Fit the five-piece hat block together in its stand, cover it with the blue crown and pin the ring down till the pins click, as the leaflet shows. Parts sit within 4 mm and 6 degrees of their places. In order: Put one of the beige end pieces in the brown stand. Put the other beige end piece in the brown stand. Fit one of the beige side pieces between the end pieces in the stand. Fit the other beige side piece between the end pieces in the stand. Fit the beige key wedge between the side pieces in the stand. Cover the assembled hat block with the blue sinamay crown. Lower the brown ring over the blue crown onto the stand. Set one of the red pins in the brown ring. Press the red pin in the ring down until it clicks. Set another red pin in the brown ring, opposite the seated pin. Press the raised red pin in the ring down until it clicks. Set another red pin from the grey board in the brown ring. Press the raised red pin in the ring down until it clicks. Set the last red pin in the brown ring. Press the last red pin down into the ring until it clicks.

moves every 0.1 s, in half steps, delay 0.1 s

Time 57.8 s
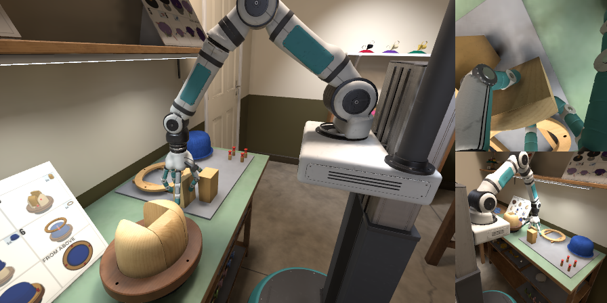C523 R460613432500600500402500521055t500463647i613463629m521529647r480527647l387464629e521468425

Rt500523491i494502505m490486493r510487493l506502505
R501496501t500523490i494502505m489484492r511485492l506502505
R501484501i494502505m491483492r509484492l506502505
R501468501t500519491i494502505m492484493r508484493l506502505
R503448500t500518492i494502505m494485494r506485494l506502504
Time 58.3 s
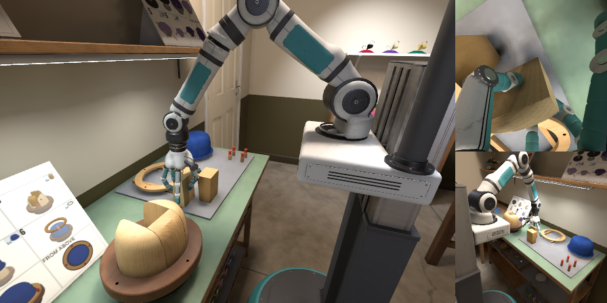C523 R460611433500600500402500521049t500467646i606465635m518528646r483527646l394466635e521468425

R499434496501500501500i494502504l506502504
R473436473501500504500t500517493i494502504m495486495r505486495l506502504
R444448448500498506500i494502504l507502504
R424464429500496503500i493502504r504486494l507502504
R416476423500496503500t500516493m496487495l507502504
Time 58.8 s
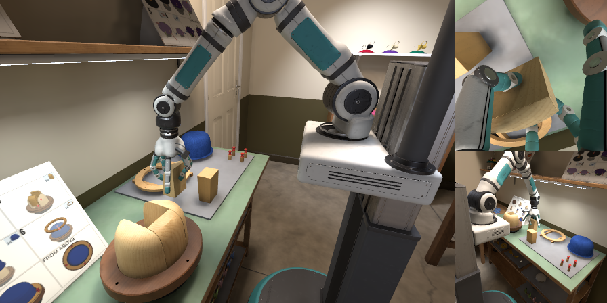C523 R451597425497600500402497520049t500467646i597468641m518528646r483526646l403469641e526462421

R413482420498498504500r503487495l506502503
R416482420498500504500t500516494i497501502m497488496
R419482417498502504500i497501502
R426482413497502506500
R452482403498500504500i499501500r502488495
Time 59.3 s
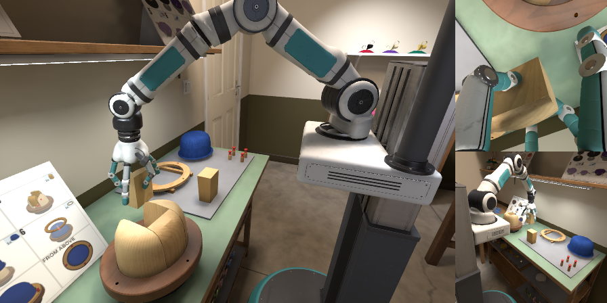C523 R430593405495600500402495519049t500466647i592470644m518527646r483526646l410471645e517472411

R483482393500496500500
R514484394500494494500t500515494m498489497r502488496
R534490407500494492500i499500500r501488496
R531504436500496494500
R518518467499498496500
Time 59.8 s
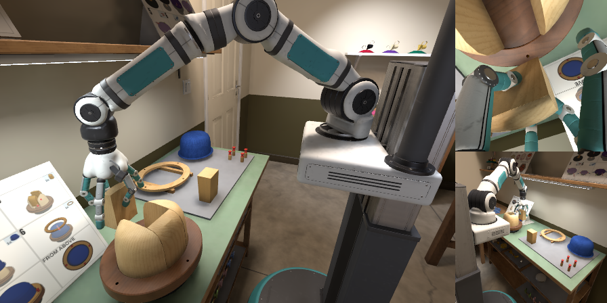C523 R427590376498600500401498516049t500466647i590471645m518527646r482525646l410471645e515478399

R509516489500498497500
hold
Rm499489496r501489496
hold
Rt500515494i508497495l492497495
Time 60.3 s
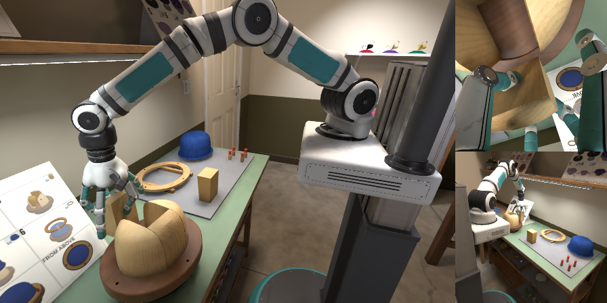C523 R429593373500600501401500515049t500466647i589471645m518527646r482525646l410471645e515480396

Ri511497494l490497494
Ri512496493m499489497l489496493
Ri511497493l489496493
Ri509497494l490497493
Ri507498494l491497493
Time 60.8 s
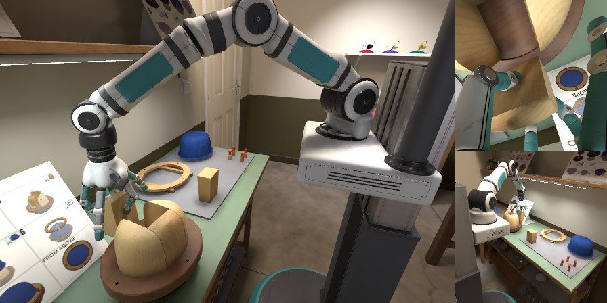C523 R429593373500600501401500515049t500466647i603467637m519527646r482525646l398467637e515480396

Ri506498494l493498494
Ri505498495l495498495
hold
hold
R511502498500506500500
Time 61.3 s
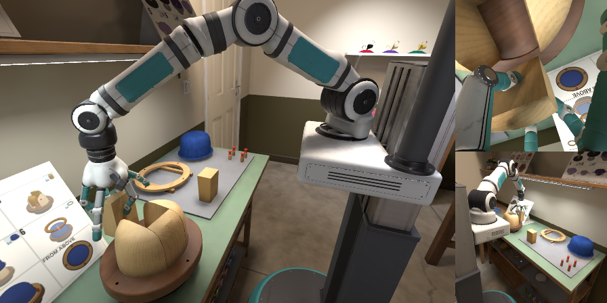C523 R429593373500600501401500515049t500466647i611464630m519527646r482525646l389464630e515480396

R519506494500510500500
R520506492500508500500
R519504494
R513500493
R509498492499502499500
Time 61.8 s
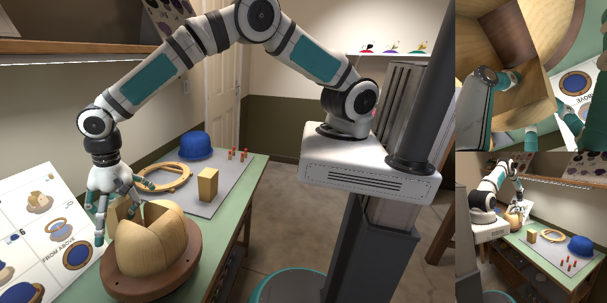C523 R432595371500600501402500520049t500466647i611464630m519527646r482525646l389464630e516478396

R509496492499504499500
R514498495500506500500
R521496497500508500500
R527496494500512500500
R539496489500510500500
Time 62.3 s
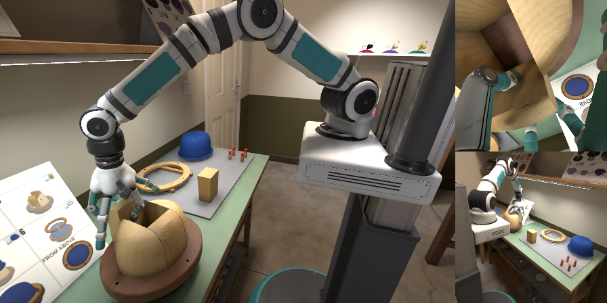C523 R436595369501600500403501525050t500466647i611464630m519527646r482525646l389464630e517477395

R545500483
R537504485
R527510491
R511510498
R501510501
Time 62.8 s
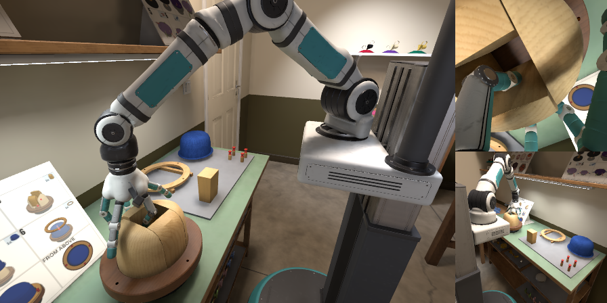C523 R444597366501600500404501529050t500466647i611464630m519527646r482525646l389464630e521473393

R500506503
R501500501
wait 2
Rt500508497m499494498r501494498
Rt500499500m500499500r500499500
Rm500501500r500501500
Rm501501500r499501500
Rt500500499m501501500r499501500
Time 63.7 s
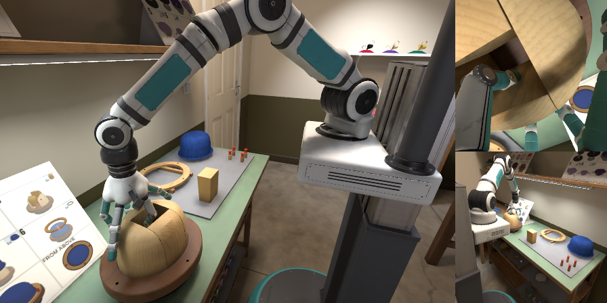C523 R444598366501600500404501529051t500464647i611464630m519527646r482526646l389464630e520474393

Rm501501500r499501500
Rt500496500m503504500r497504500
R501498501t500495500i501500500m504504500r496505500l499500500
hold
Rt500498500i501500500r497503501l499500500
hold
Rt500501500
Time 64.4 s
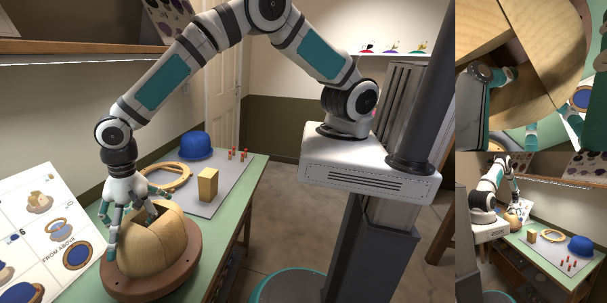C523 R444598366501600500404501529065t500459647i613463629m524532646r477532646l388463629e520474393

hold
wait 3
R503482503
R503456503
R505426506500500503500
R511404515498498504500
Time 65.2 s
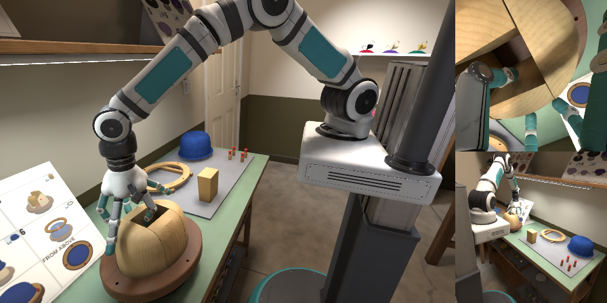C523 R444592366501600500404501529065t500459647i613463629m524533646r476532647l388463629e522472393

R524414541
R542456578
R555492604502498496500
R560508613
R560512613500498497500
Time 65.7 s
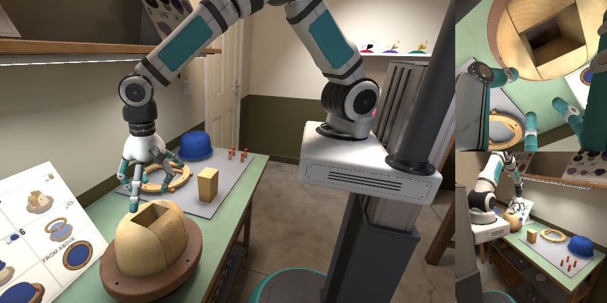C523 R453579384500600500404500527065t500459647i613463629m524533646r476532647l388463629e533457402

R560512613
R560512613
R562514612
R562514612501502501500
R560512613501504501500
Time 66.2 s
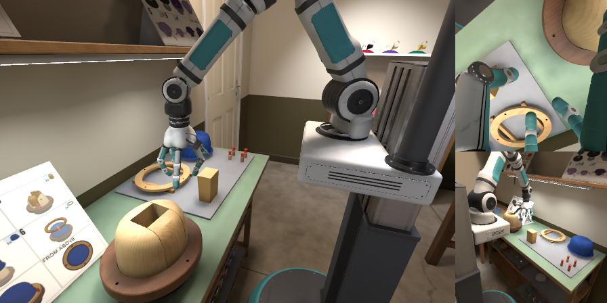C523 R469584414501600499404501526065t500459647i613463629m524533646r476532647l388463629e541450415

R560512610501506501500
R558512604501510501500
R545518584501510499500
R527528554501506499500
R515526525
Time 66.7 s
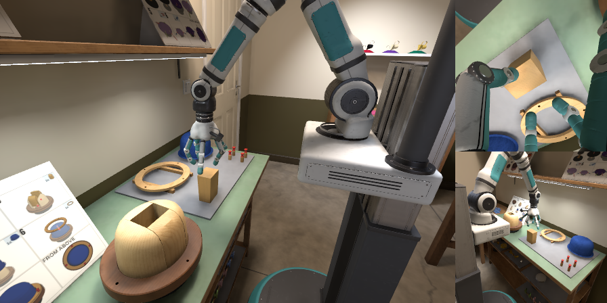C523 R483588440500600499406500533065t500459647i613463629m524533646r476532647l388463629e547447426

R508512509
hold
hold
hold
R500516503500502500500t500497500m502503500r498503500
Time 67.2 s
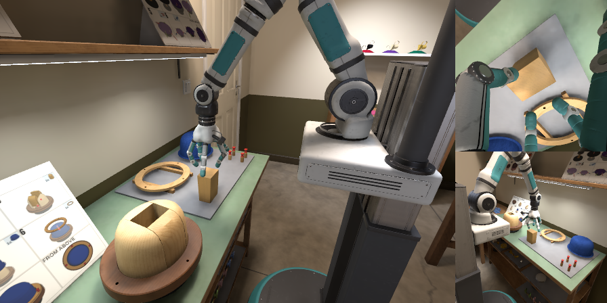C523 R484591442500600500406500533065t500459647i613463629m524533646r476532647l388463629e545448427

R500534503501502499500t500493500m504506500r496506500
R501542501t500493500m504506500r496506500
R503540500t500495500
R503536500
R503528500m501501500
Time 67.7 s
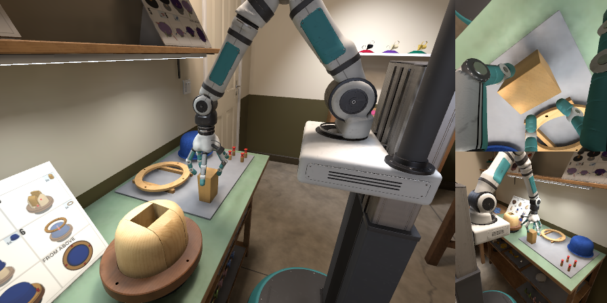C523 R484600442501600500406500534079t500452647i613463629m528538647r472538647l388463629e539452429

R501516501
hold
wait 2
Rt500504500m498497500r502497500
Rt500507500m496494500r504494500
Rt500510500m494492500r506491500
